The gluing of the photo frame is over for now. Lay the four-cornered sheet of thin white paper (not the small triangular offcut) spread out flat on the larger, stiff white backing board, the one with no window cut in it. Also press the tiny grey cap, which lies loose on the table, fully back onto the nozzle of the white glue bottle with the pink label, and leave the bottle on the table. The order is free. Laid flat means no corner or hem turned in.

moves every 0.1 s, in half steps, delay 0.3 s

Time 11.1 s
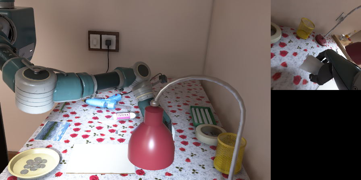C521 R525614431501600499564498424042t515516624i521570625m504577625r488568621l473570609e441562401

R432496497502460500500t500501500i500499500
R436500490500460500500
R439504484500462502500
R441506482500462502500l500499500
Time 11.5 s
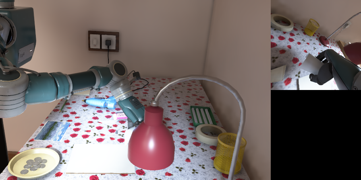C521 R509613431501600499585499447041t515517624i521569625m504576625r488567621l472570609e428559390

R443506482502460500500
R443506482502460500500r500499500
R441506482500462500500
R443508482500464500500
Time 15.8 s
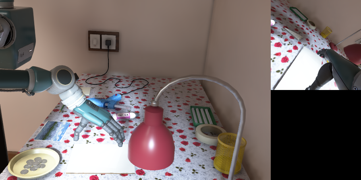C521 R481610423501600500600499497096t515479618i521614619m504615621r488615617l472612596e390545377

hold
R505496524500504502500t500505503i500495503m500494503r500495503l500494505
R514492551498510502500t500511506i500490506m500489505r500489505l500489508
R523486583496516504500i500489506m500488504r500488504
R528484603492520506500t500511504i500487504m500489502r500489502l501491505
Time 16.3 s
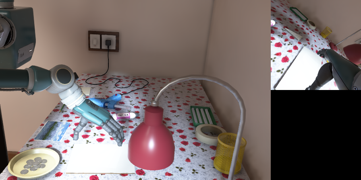C521 R481610423501600500600499497096t515479618i521614619m504615621r488615617l472612596e391546377

R532484615490524506500t500511501i500489501m500489500r500489500l501491504e646552550
R532488615490530508500t500509501i500491500m500488500r500488500l500491504e656544568
R528494599490536510500t500506500i500495498m500488500r500488500l500494503
R525498581488542512500t500508500i500492499m500489500r500489500l500492502
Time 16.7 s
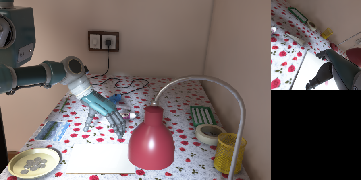C521 R487608443497600496599502483088t515494625i521596627m504598625r488598622l473598606e414555383

R519502569485546513500t500511500i500491500m500495500r500495500l500492501e617510594
R518504565483546513500t500510500i500495500m500497500r500497500l500496500e608486598
R518504563484546511500t500503500i500497500l500499499e596468598
R518504563484546511500t500499500i500499500e584468601
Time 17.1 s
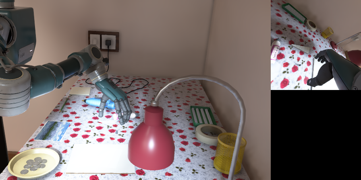C521 R492607458489599491591507460068t515503625i521588625m504585625r488585621l473587610e441561401

R518504563486546511500t500504500i500496500m500498500e574462605
R518506563485544513500t500501500i500499500m500499500e564450604
R520504561486546511500t500503500i500498500m500499500e556444610
R520504561486546511500t500500499i500501500m500501500e546448614
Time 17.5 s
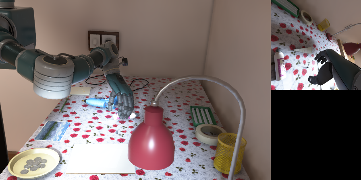C521 R496608472475596486570508429058t515509625i521582625m504583625r488584622l473585609e459554421

R518504561486546511500e536456617
R518504559486544511500t500499500e526468617
R516502551488538510500i500501500e516478603
R512502541492530508500e509488584
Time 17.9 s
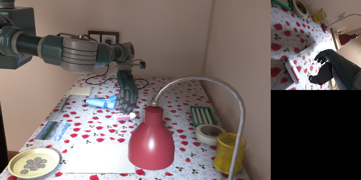C521 R499609483464592487546506412055t515512624i521582625m504583625r488584622l473585609e469544443

R507500526496520504500
R503502516498512502500
hold
R498498504
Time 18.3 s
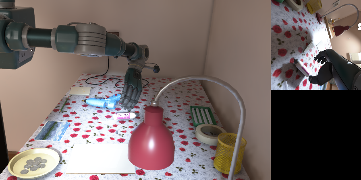C521 R502610493454588490522501402057t515511624i521583625m504583625r488584622l473585609e471540461

hold
hold
hold
R498512500e502500508
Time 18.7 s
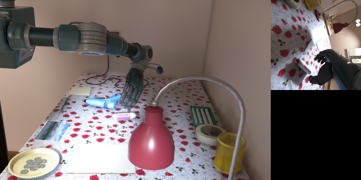C521 R502610494454588491519500402057t515511624i521583625m504583625r488584622l473585609e471541462

R498526502e501510514
R500542504e499530514
R500550504e498550508
R500548502e496554504
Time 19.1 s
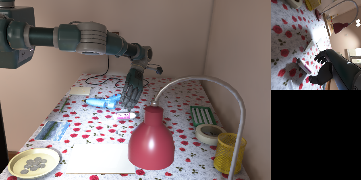C521 R502613494454588491520500402057t515511624i521583625m504583625r488584622l473585609e471541463

R498540502e496550504
R498524502e498530506
R496516502e498516504
R498506502
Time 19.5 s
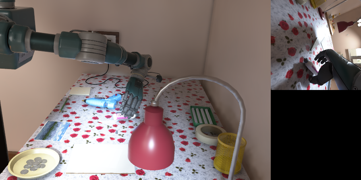C521 R503621494453588491520500402057t515511624i521583625m504583625r488584622l473585609e470551464

hold
hold
hold
Rt500505500i500495500m500495500r500495500l500495500
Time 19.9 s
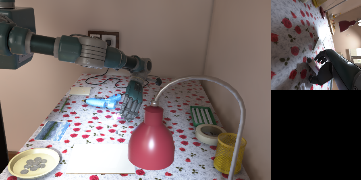C521 R503624494454588491520500402057t515511624i521583625m504583625r488584622l473585609e470552464

hold
Ri500495500m500495500r500495500l500495500
Rt500504500i500495500m500495500r500495500l500495500
Rt500504500i500495500m500495500r500495500l500495500
Rt500504500i500495500m500495500r500495500l500495500
Rt500504500i500495500m500495500r500495500l500495500
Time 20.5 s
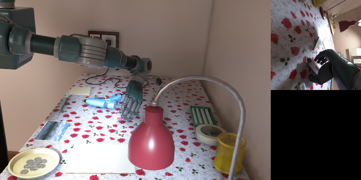C521 R503624494454588491520500402046t515516625i521576625m504577625r488577622l473578609e470552464

Rt500504500i500495500m500495500r500495500l500495500
Rt500505500i500495500m500495500r500495500l500495500
Rt500505500i500495500m500495500r500495500l500495500
Rt500505500i500495500m500495500r500495500l500495500
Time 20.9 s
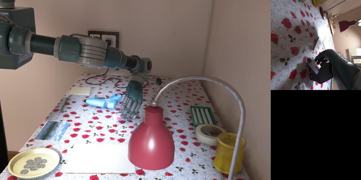C521 R503624494454588491520500402035t515520625i521571625m504571625r488571622l473572609e470552464

Rt500505500i500494500m500495500r500495500l500495500
Rt500505500i500494500m500495500r500495500l500495500
Rt500505499i500498499m500499499r500494500l500495500
Rt501514496i499495497m500498498r500496500l500497500
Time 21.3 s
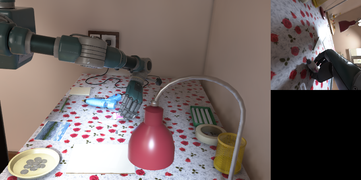C521 R503624494454588491520500402024t515525625i521565626m504565625r488565622l472566609e470552464

Rt502522493i499491496m501496498
Rt501521493i499488496m501494498
Ri500486496m501492497r500499500l500499500
Rr500496499
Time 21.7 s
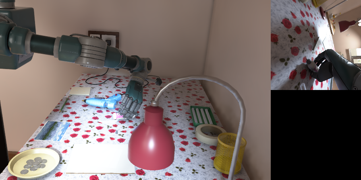C521 R503624494454588491520500402021t516528624i521564625m504565625r488559622l472561609e470552464

hold
Rt501520494i499487496m500493498
R498496502500498498500
R496486500500500492500e500480488
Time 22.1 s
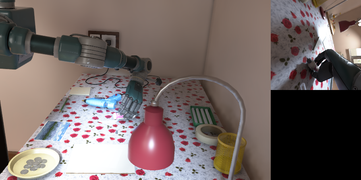C521 R503624494454588491520500402020t516528624i521564625m504564625r487558622l472560609e470552464

R494474500503500482500e505460478
R490466498505502468500r500499499e505434466
R486466497506504456500
R482466497508504450500e498438454
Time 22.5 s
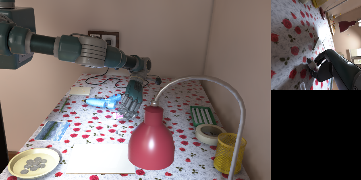C521 R503622494457590491520500402020t516528624i521563625m504564625r487557622l472560609e471548462

R482470497508504448500e496456458
R484474497508504448500
R484480499508504448500
R484486499508504448500
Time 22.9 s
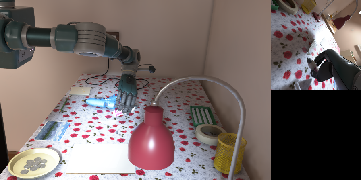C521 R501616494486599496518499402020t516528624i521563625m504564625r487557621l472560609e470536452

R484488499508504448500
R484490499508504448500
R484494499508504448500
R484500499506504448500
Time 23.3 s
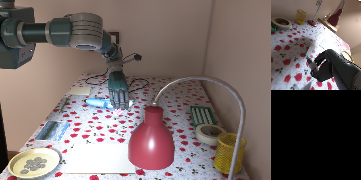C521 R500612494522597501514498401020t516528624i521563625m504564625r487557621l472560609e469532447

R486506501506504448500
R486510501508504448500
R486512499508504450500
R488510500508502456500
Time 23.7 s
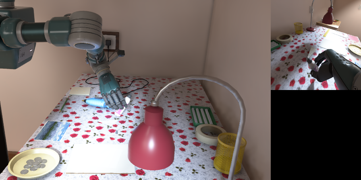C521 R498611493555583504511498401020t516528624i521563625m504564625r487557621l472560609e470534449

R490508502505502464500
R494506502503502476500t500521493m500493497
R496504502501502484500
hold
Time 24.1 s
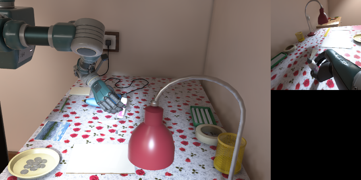C521 R497612493579561507509500400020t516528624i521563625m504564625r487557621l472560609e470540454

hold
R498498500
hold
hold
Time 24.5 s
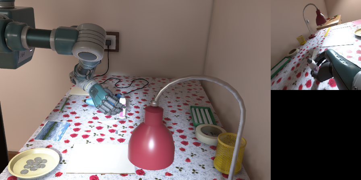C521 R497613493585553507508500400020t515528624i521564625m504564625r487557621l472560609e471542456

R498502502
R498506502
R498508502
R500510502
R498510502
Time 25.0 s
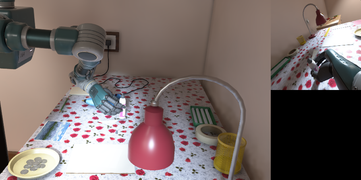C521 R497613493585553506508500400020t515528624i521564625m504564625r487557621l472560609e471543455

R498510502
R498498502
hold
hold
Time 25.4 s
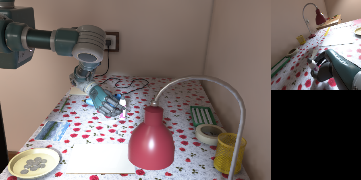C521 R497615493585552506508500400020t516528624i521564625m504564625r487557621l472560609e471544456

hold
hold
hold
Rt500512497i500492498m500495498
Rt500502500i500499500m500499500r501500500
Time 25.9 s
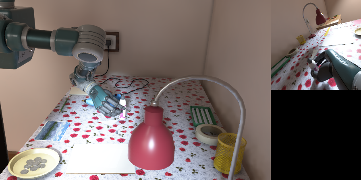C521 R497615493585553506508500400020t516528624i521564625m504564625r487557621l472560609e471544456

Rt500499500i500501500m500501500r500501500l500501500
Rt500499500i500501500m500502500r500502500l500502500
Rt500499500i500502500m500502500r499503500l500503500
Rt500498500i500503500m500503500r500503500l500503500
Rt500493500i500507500m500507500r500510500l500509500
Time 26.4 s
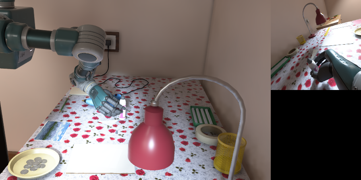C521 R497614493585553506508500400024t516526624i521565626m504565626r487558621l472561609e471544456

Rt500489500i500512500m500512500r500519501l500515500
Rt500489500i500512500m500512500r500516501l500515500
Rr500512500l501511500
Rl500507500
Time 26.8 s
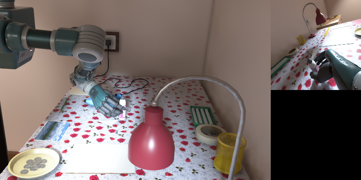C521 R497615493585553506508500400043t515518625i521576626m504576626r487574622l472574609e471544456

Rl500504500
hold
hold
hold
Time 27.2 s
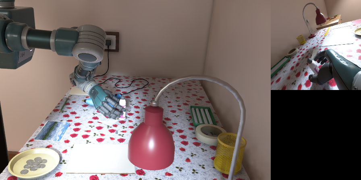C521 R497615493585553506508500400053t515512625i521581626m503581626r487581621l472583609e471544456

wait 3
R494498502
R486490499
R476482499
R464472499e502478506
R458470498
R462470499e501454524
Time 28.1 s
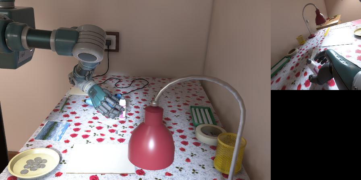C521 R494613493585553506508500400053t515512625i521581626m503581626r487581621l472583609e471543455

R470478499e499460528
R480484501e499468522
R486492501e500486510
hold
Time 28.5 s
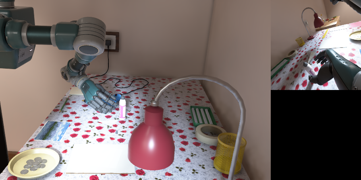C521 R487607492585552507508500400053t515512625i521581626m503581626r487581621l472583609e471536460

R498498502
hold
hold
hold
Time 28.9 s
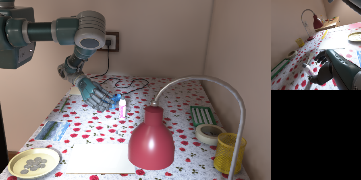C521 R486606492585553507508500400053t515512625i521581626m503581626r487581621l472583609e471534461

Rt499498500i499503500m501498499
Rt500492501i498510501m501483491r501489497l501496500
Rt500483500i496518500m501470475r501469483l503477496
Rt500480498i495518498m502469459r502461459l507458476
Rt500484498i496513497m502482461r502474453l505464459
Rm501494477r502491469l503483461
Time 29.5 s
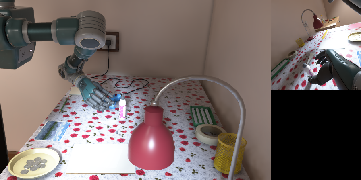C521 R486606492585553507508500400059t515503625i519592627m504562614r488566616l474574609e471534461

Rr501499489l500498476
Rm500500497r500500498
Rm500500499r500501496l500500496
hold
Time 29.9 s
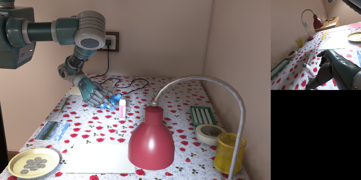C521 R486606492585553506508500400072t515488623i515605624m506544576r490540570l478539564e471534461

R498498500t500507502i500494502
R498496494496494506500t500512502i500488502
R497496484491488514500t500515501i500485500
R497492470485478521500t500511497i500489496
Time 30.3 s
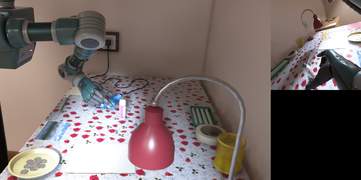C521 R486606492585553507508500400067t515491624i515602625m506544574r490540566l478539560e471534461

R498490458481470529500t500509492i500491489
R498488454479466533500t500510485i501489483
R498490454477466535500t500510485i501490487e473442413
R500494456477464535500t501511490i501490494e466450407
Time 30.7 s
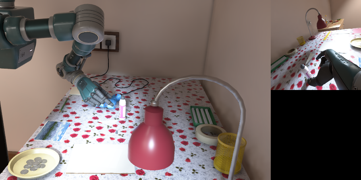C521 R485605487575565512522493403043t515506621i515585621m506544574r490540566l478539560e469525454

R506498456477464535500t501512496i501490499e460458406
R512508460477464535500t501510499e459474408
R519522465477466535500t501509500i501495500e464500407
R525532467477464535500t500498499i500499499l501500499e465518413
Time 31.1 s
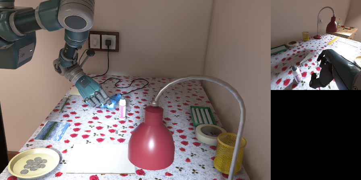C521 R485605477550585517551487415019t517522607i517569608m506544574r490540566l478539560e462514437

R527534467477464535500t500498499i501496498m500500498r500500498l501501498e465524421
R527534469477464535500t500498500i500498500m500499500r499500500l500501500e469526433
R527534469477464533500t500503500i500498501m500500501r500500501l500500501e474530447
R523530473479468529500t501504500m500500501r500500501e481528461
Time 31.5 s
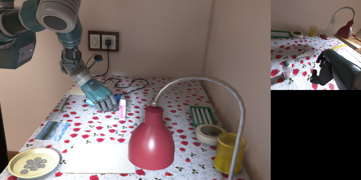C521 R489611470527595513570489430015t517525606i518566607m506544574r490540566l479539559e455516420

R519526479483474523500t500502499i500497499e487526469
R511518486489482518500t500506498i501493497m500500497r500500497l500500498e491524480
R506510492494490510500t500501500i500500499m500501500r500499500l500500499e495518486
Ri499503501m500500501r500500501e496512492
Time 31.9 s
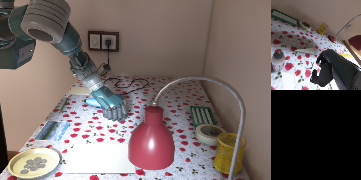C521 R493618464505600503585497448011t517528606i518564608m506543574r490540566l479539560e452521412

Rt500499501l500500501
R500498502500500500500i500501501
R500498502
hold
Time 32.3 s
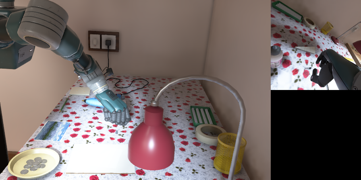C521 R493619463500600500588500452009t517529606i518565608m506543574r490540566l478539559e451524410

hold
hold
R498510502e500516494
R496522502e502530494
R498532500e500542488
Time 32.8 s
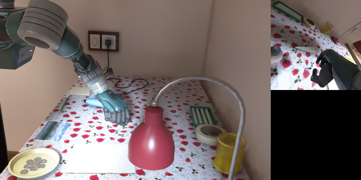C521 R494619463500600500588500452009t517530606i518564608m506543574r490540566l478539560e451524410

R498532500e498548488
R498528500e496546488
R498522502e496534490
Re498518496
